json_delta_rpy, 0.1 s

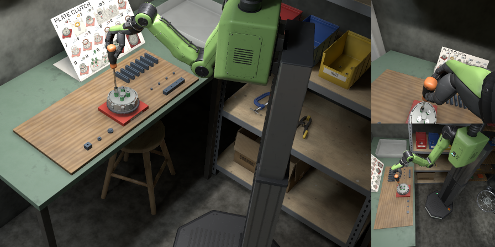R 546 -203 1160, 18 26 -95, 82 -57 0, 22, tips 18 26 125, 24 65 125, 5 61 124, -10 44 55. Base. Camera -8 1325 2317, 12 -72 -69, -98 -20 4

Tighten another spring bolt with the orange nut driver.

{"arm": {"position": {"x": 0.0, "y": 0.4, "z": 0.1}, "rotation": {"roll": 0.1, "pitch": 0.5, "yaw": 0.2}, "grip": 0.07, "middle": {"middle_x": 0.9, "middle_y": 1.3, "middle_z": 0.9}}}
